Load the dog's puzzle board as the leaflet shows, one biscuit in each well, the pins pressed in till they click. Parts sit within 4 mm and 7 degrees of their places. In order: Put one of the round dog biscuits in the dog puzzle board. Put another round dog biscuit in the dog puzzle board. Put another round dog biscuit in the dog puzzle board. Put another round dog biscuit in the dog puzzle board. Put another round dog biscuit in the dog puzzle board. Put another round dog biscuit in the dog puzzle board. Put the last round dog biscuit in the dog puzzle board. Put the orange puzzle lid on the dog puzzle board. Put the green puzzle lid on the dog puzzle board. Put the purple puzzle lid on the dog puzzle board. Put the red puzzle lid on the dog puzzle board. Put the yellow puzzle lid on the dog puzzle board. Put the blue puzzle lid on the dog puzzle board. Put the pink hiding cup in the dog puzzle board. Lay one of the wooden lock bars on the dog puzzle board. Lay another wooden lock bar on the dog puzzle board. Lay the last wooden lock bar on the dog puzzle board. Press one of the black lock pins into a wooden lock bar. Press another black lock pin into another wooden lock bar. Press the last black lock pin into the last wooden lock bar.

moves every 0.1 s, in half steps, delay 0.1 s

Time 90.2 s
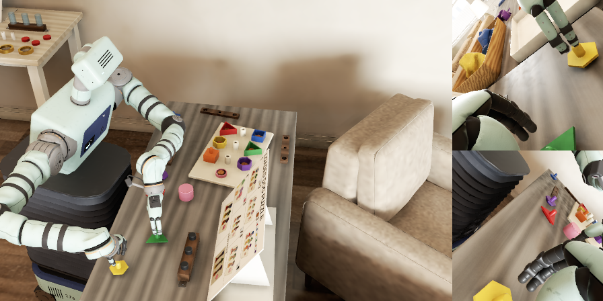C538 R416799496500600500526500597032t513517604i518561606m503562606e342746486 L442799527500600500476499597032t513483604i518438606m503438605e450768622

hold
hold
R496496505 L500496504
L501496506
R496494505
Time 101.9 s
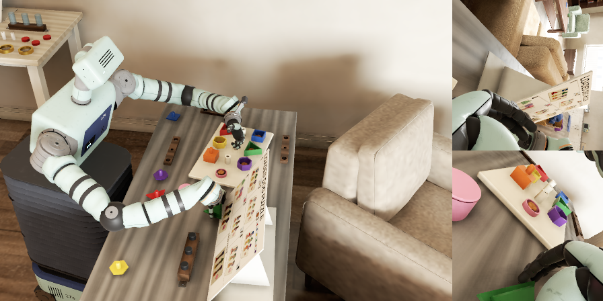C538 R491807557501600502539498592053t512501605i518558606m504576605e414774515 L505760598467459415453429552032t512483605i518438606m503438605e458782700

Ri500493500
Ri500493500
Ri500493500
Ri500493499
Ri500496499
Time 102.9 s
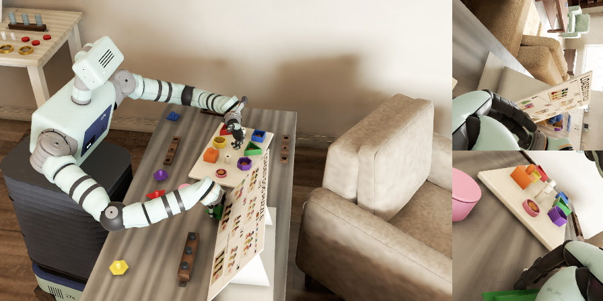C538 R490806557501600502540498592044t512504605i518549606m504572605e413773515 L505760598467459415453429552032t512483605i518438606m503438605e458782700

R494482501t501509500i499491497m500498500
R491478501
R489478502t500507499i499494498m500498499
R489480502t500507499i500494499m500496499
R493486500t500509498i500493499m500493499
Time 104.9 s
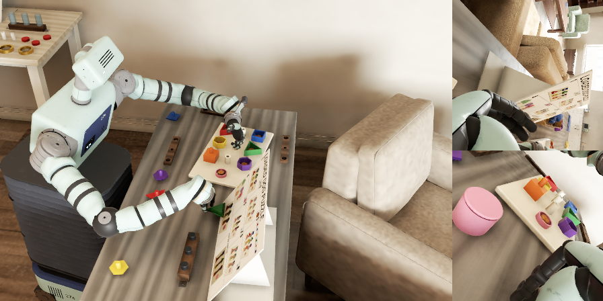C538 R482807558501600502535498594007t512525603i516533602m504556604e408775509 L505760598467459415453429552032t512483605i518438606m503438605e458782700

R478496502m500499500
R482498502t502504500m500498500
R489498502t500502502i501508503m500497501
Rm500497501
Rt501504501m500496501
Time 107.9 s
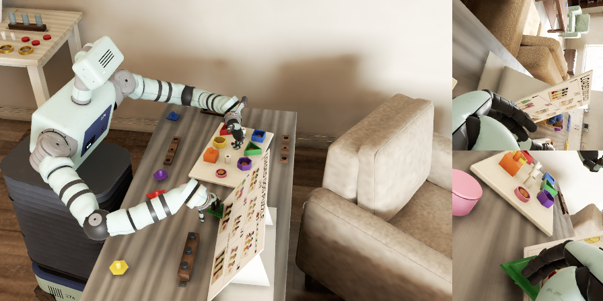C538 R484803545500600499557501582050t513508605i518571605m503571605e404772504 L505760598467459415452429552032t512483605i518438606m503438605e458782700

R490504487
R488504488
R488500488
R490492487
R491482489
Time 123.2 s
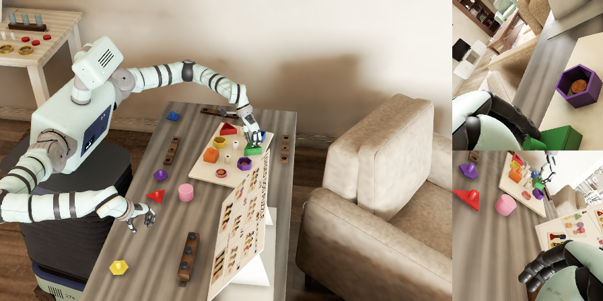C538 R434783512500600500575500566032t513517604i518561605m503562605e345736487 L524796639502600497432503573014t512475604i518449606m503447605e459758712

L470456490500514500500t500508500i500490500m500492500
L445454480500530500500i500490500m500492500
L418464470500542500500m500493500
L397476462501550502500
L386488460501554502500
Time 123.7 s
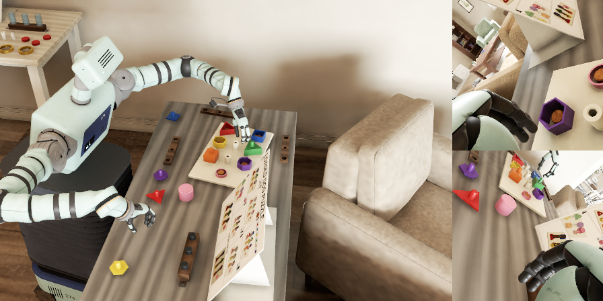C538 R434783512500600500575500566032t513517604i518561605m503562605e345736487 L504787631502600498461503592031t512482604i518439606m503439605e457755715

L385494458501554502500
L385496458501554502500t501501500e506502491
L384496456499554503500
L382498457500554504500
L382498457501554502500
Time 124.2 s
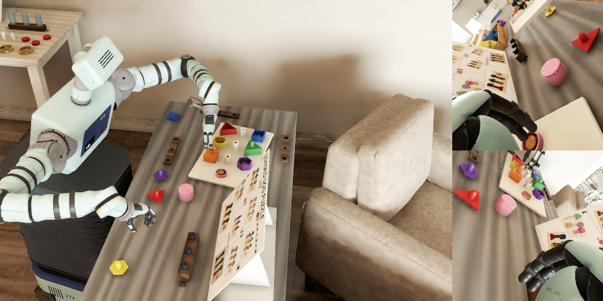C538 R434783512500600500575500566032t513517604i518561605m503562605e345736488 L476787620500600498505502600032t513483604i518438606m503438605e459755713

L384498456501554502500
L382502457501554502500
L385512458501554502500
L392522461501552502500
L416536470501544502500
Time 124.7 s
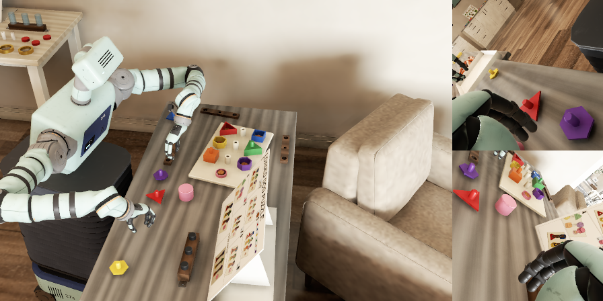C538 R434783512500600500575500566032t513517604i518561605m503562605e345736488 L443792607500600500556500583032t513483604i518438606m503438605e466761698

L444544481498536501500
L470538493498524501500
L488524500500512500500
L497512502
hold
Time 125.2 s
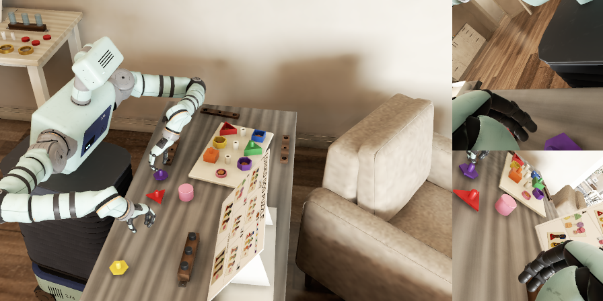C538 R434783512500600500575500566032t513517604i518561605m503562605e345736488 L438800606500600500568500573032t513483604i518438606m503438605e467768691

hold
hold
L499512503i500502500
L499526503t500495500i499504499m500501500
L498526504t500498500i500503500m500502500
L499522503t500498500i500502500m500501500
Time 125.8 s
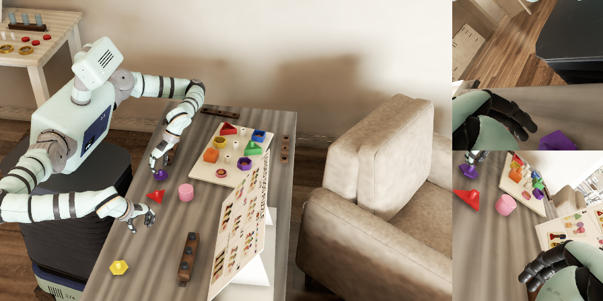C538 R434783512500600500575500566032t513517604i518561605m503562605e345736488 L438804606500600500568500573027t513480604i518441605m503439605e466772692

L498518501t500495499i500504499m500502499
L498510501t499500500i500501500m501500500
L499504503t500496499i500503499m500501500
Lt500502501i500498501
Lt500499500i500501500
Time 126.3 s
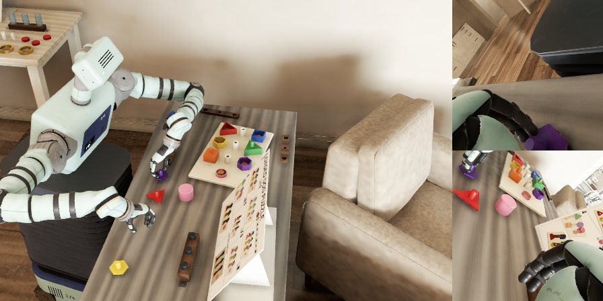C538 R434783512500600500575500566032t513517604i518561605m503562605e345736488 L438807606500600500568500573024t513478604i518443605m503441605e465774692

Lt500502501i500498501m500501501
Lt500498500i500503500m500502500
Lt500496500i500505500m500505500
Lt500495500i500506500m500505500
Lt500496500i500506500m500505500
Lt500496500i500506500m500505500
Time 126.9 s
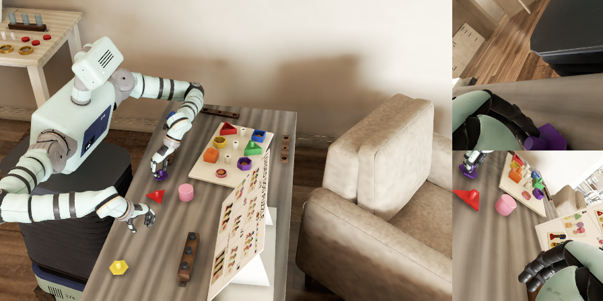C538 R434783512500600500575500566032t513517604i518561605m503562605e345736488 L438807606500600500568500573014t513474605i518449606m503447605e465774692

Lt500496500i500506500m500505500
Lt500501500i500501499m500505500
Lm500505500
Lm500505500
Lt500497500i500501500m500501500
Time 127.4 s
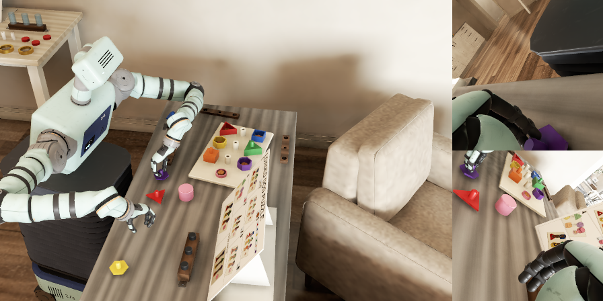C538 R434783512500600500575500566032t513517604i518561605m503562605e345736488 L438807606500600500568500573012t513476605i518450605m503453606e465774692

Lt500492498i500504499m500500499
Lt501488497i499507498m501501498
L498494501m501503498
L498480501t501492498i499505499
L502462503
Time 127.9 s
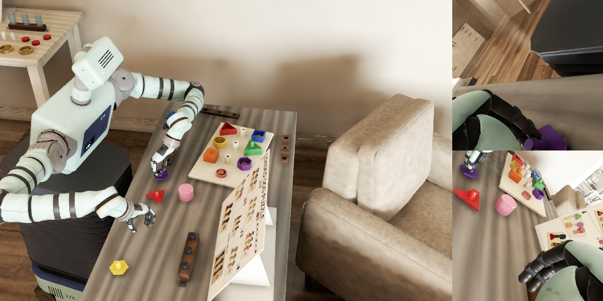C538 R434783512500600500575500566032t513517604i518561605m503562605e345736488 L438806606500600500568500573009t513473604i518451605m504452605e465773692

L515444505498498501500i500505498m500503499
L532432506498494501500
L565434510500492500500
L594444515500490500500t500491497i499506498
L612464518500490500500t501490497m500504498
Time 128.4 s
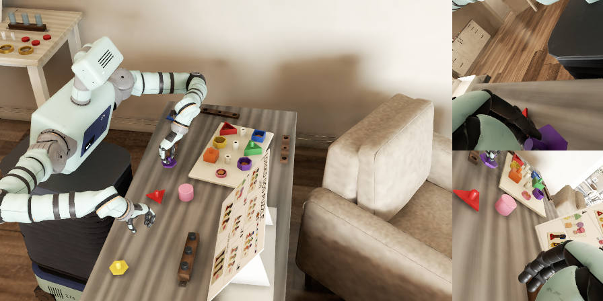C538 R434783512500600500575500566032t513517604i518561605m503562605e345736488 L452790608499600500564501577009t513474605i518451605m504452605e467761695

L618484519499490498500t501489497i499507498
L619494518501490497500
L619498518501492497500
L619500518501490497500
L622500519501490497500
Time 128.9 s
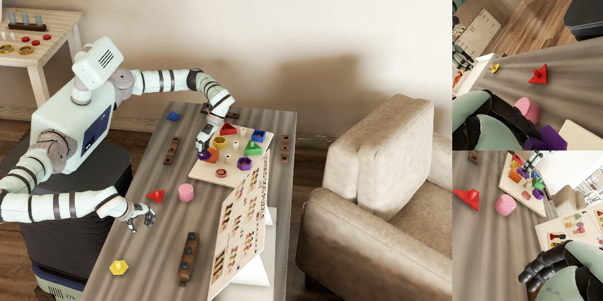C538 R434783512500600500575500566032t513517604i518561605m503562605e345736488 L489788613499600499556501583009t513473604i517451605m503452605e468759693

L622502519501490497500
L616506518501490497500
L597512516501492497500
L573518512501494497500
L542520507502494496500
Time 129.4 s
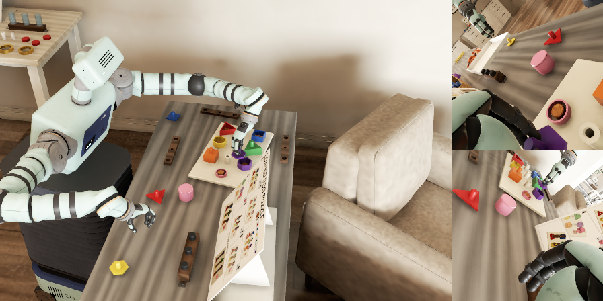C538 R434783512500600500575500566032t513517604i518561605m503562605e345736488 L514791617499600499550502586009t513473604i517451605m503452605e471757678

L517518504
L505510504t500491498i500506498m500503499
Lt500493498i500505498
hold
hold
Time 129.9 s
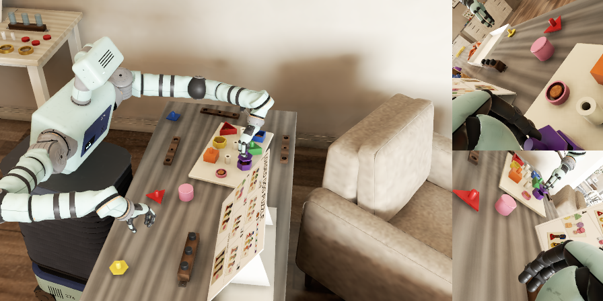C538 R434783512500600500575500566032t513517604i518561605m503562605e345736488 L517794617500600500549500587009t512474605i518452605m503452605e471758676

L497502499499498503500
L497508499500496504500
L497512502499496503500
L497514502
L497512502
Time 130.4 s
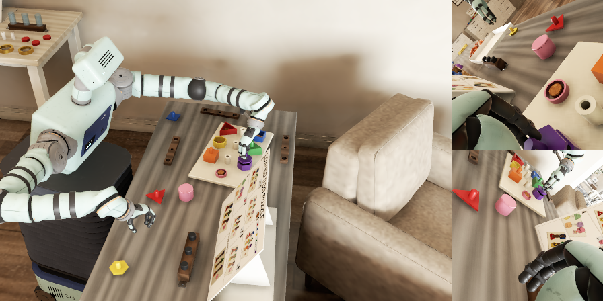C538 R434783512500600500575500566032t513517604i518561605m503562605e345736488 L517797617498600499547502588009t512474605i518452605m503452605e471759676

L497508502501500502500
L497504502
L498502501
hold
hold
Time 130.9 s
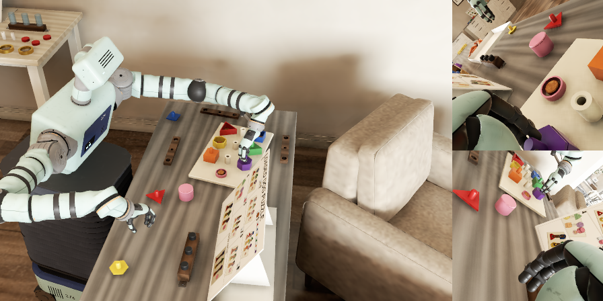C538 R434783512500600500575500566032t513517604i518561605m503562605e345736488 L517799617497600500547502588009t512474605i518452605m503452605e471760675

L497496502t500494499i500504499m500502500
Lt500498500i500501500m500501500
L497496502t500501500i500499500m500499500
L497492502t500501500i500499500
L497482502t500502500i500498500m500498500
L492472498t500502500i500497500m500497500
L468474487499504498500t500505500i500493500m500493500
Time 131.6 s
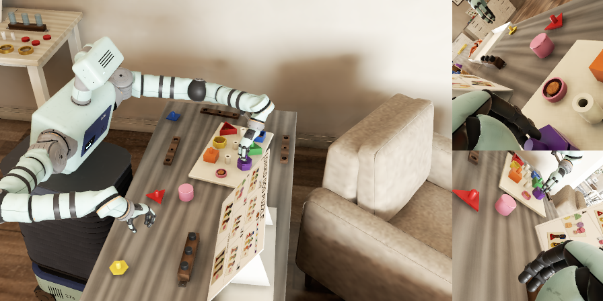C538 R434783512500600500575500566032t513517604i518561605m503562605e345736488 L516796616497600500547501588014t512476605i518449605m503450606e471759676

L440480476499510498500t500509500i500490500m500488500
L417488464500514500500i500491500
L406492457500516500500
L401496453498518501500t501500500
L398498452498518501500
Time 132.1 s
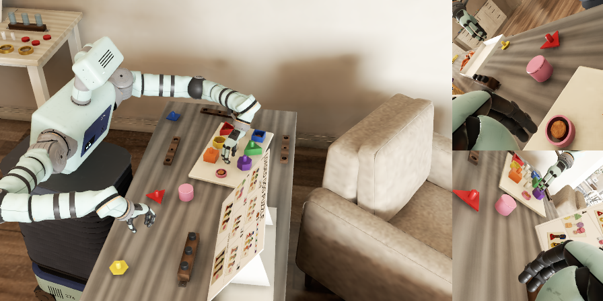C538 R434783512500600500575500566032t513517604i518561605m503562605e345736488 L498793607499600500556500583033t512485605i518439605m503438606e470761681

L399500454499518503500
L399500454499518503500
L398498452500518500500
L398498452500518500500
L399500454498518501500
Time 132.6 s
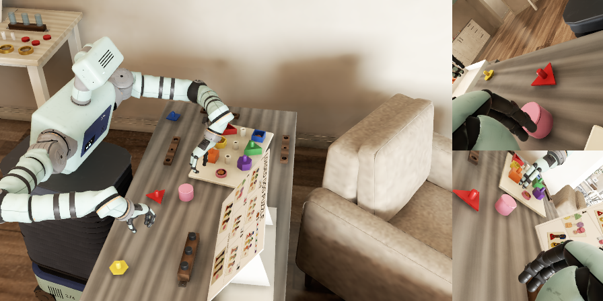C538 R434783512500600500575500566032t513517604i518561605m503562605e345736488 L470793594500600501570500572032t513483605i518438605m503438606e470764676

L401500453498518501500
L401502453498518501500
L403506456497518499500
L419514463497516499500
L439518474500512500500
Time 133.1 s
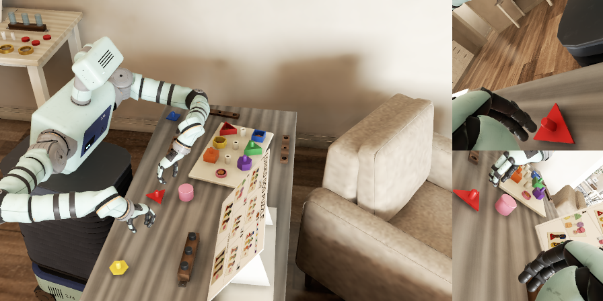C538 R434783512500600500575500566032t513517604i518561605m503562605e345736488 L442796579500600500582500558032t513483605i518438605m503438606e469767661

L463518485500506500500
L482514494498504501500
L494508501
hold
hold
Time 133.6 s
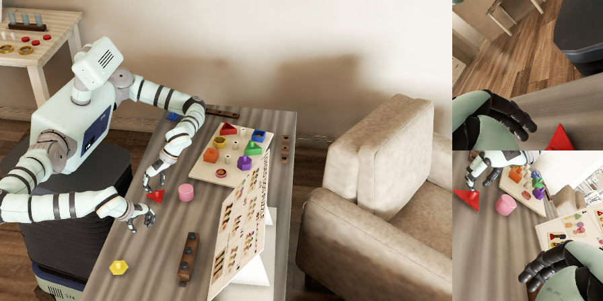C538 R434783512500600500575500566032t513517604i518561605m503562605e345736488 L437799577500600500584500555032t513483605i518438605m503438606e468770658

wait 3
L499498503
hold
hold
L499512503t500496500i500503500m501504500
L501526502t500494499m501502499
L501526502t500490498i500505499m500503499
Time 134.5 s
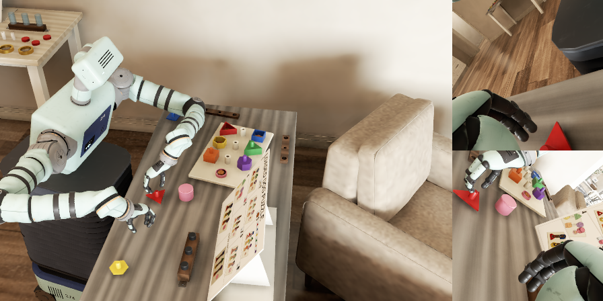C538 R434783512500600500575500566032t513517604i518561605m503562605e345736488 L437804577500600500584500555026t513479605i518441605m504440605e467772658

L499522503t500499500i500501500m500502500
L499516503
L499510503
L499504503
hold
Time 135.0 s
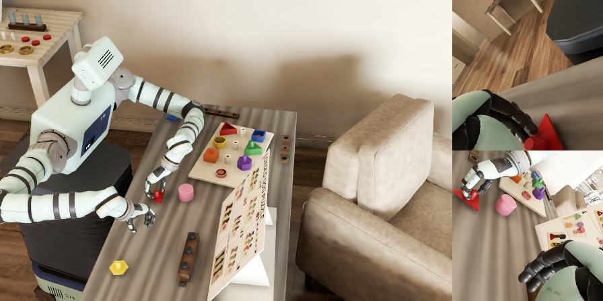C538 R434783512500600500575500566032t513517604i518561605m503562605e345736488 L437807577500600500584500555024t513479605i518442605m504442606e466775659

hold
Lt500497500i500503500m500503500
Lt500494500i500505500m500506500
Li500505500
Lt500494500i500506500m500506500
Lt500495500i500506500m500506500
Lt500494500i500506500m500506500
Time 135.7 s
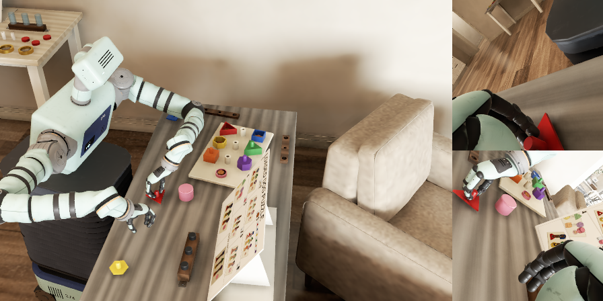C538 R434783512500600500575500566032t513517604i518561605m503562605e345736488 L437807577500600500584500555012t513473605i518448606m504449606e466775659

Lt500497499i500502499m500501499
Lt500493497i499504498m500501498
Lt501489496i499506498m500502498
Lt501488495i499507497m500504498
R496496500 L498494501t501489496
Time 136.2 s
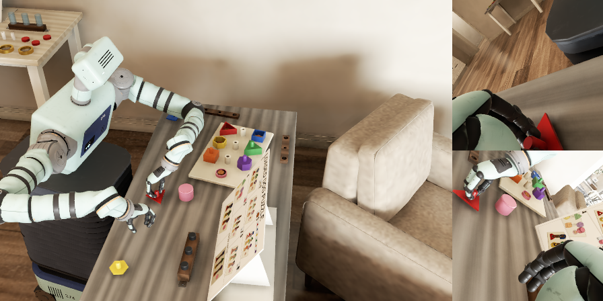C538 R434783512500600500575500566032t513517604i518561605m503562605e345736488 L437807577500600500584500555009t513471604i518449606m503450605e466775659

R489502493499496498500 L499480503i500508497
R480510482499490498500 L501464506500496500500
R472520466500478500500 L506444513502490499500
R467526454500466500500e498542489 L513430525500486500500
R451534455500454500500e492566486 L531432551500482500500
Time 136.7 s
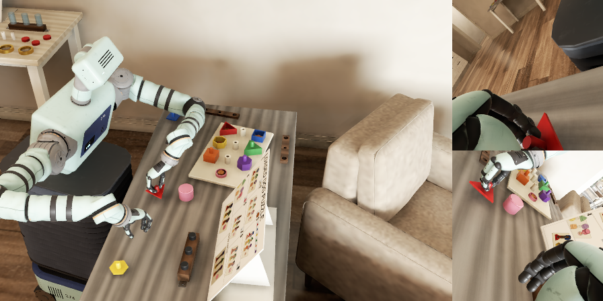C538 R430786506501600501566499575032t513517604i518561605m503562605e344736488 L439798579500600500581500559008t513471604i519449605m503450605e469767662

R435540460498448501500e487574490 L549440576500480500500
R437540470498454501500e487562494 L559460593500480500500
R450534484498464501500e493542497 L564480599501478502500
R470526493498476501500 L565490601501478502500
R483518496498486501500 L565496601503478501500
